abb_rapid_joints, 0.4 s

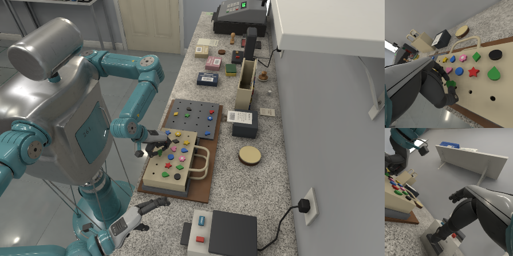R joints 9 95 -24 112 -141 -29 -139, 490 -316 154, 58 52 -63, 45 45 77, 96, tips 15 -12 123, 21 106 124, 4 106 125. L joints 107 -8 -99 92 77 -111 144, 427 -41 99, 0 0 -100, -68 -73 0, 10, tips 18 -29 106, 18 -63 108, 7 -44 66. Torso joints 297. Base. Camera 654 -612 859, -12 69 -72, 99 17 0
T_ROB_R: MoveAbsJ [8.7,94.9,-24.4,112.0,-141.3,-29.4,-139.4], vmax, fine, tool0;
T_ROB_R: g_MoveTo 96.0;
T_ROB_R: Set_thumb [15.0,-12.0,123.1];
T_ROB_R: Set_index [21.2,105.6,124.2];
T_ROB_R: Set_middle [4.0,106.3,125.3];
T_ROB_L: MoveAbsJ [106.6,-8.5,-98.5,91.7,77.5,-110.8,144.0], vmax, fine, tool0;
T_ROB_L: g_MoveTo 9.7;
T_ROB_L: Set_thumb [17.5,-28.7,106.3];
T_ROB_L: Set_index [17.6,-63.2,108.1];
T_ROB_L: Set_middle [6.5,-43.6,66.1];
Set_torso [297.4];
Set_base [0.0,0.0,0.0];

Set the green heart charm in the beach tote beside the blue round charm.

T_ROB_R: MoveAbsJ [8.6,94.9,-24.4,112.0,-141.4,-29.4,-139.3], vmax, fine, tool0;
T_ROB_L: MoveAbsJ [106.3,-7.7,-98.3,92.7,77.0,-110.1,143.9], vmax, fine, tool0;
T_ROB_L: g_MoveTo 6.0;
T_ROB_L: Set_thumb [17.3,-30.2,105.3];
T_ROB_L: Set_index [18.1,-59.0,106.3];
T_ROB_L: Set_middle [6.5,-43.7,66.5];
